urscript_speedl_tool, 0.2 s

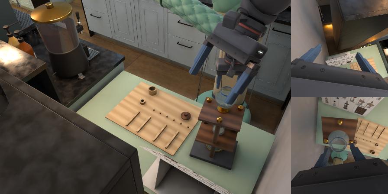R 282 718 739, 0 100 0, -99 0 12, 64. L 121 392 412, -49 81 -33, -49 5 87, 110. Camera 1164, -5 72 69, 100 7 0

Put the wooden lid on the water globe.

speedl(in_tool([-0.146, 0.110, -0.050, 0.01, -0.01, 0.00]), a=5) # right
rq_move(119) # right
speedl(in_tool([-0.002, -0.001, -0.003, -0.01, 0.00, 0.00]), a=5) # left
rq_move(0) # left
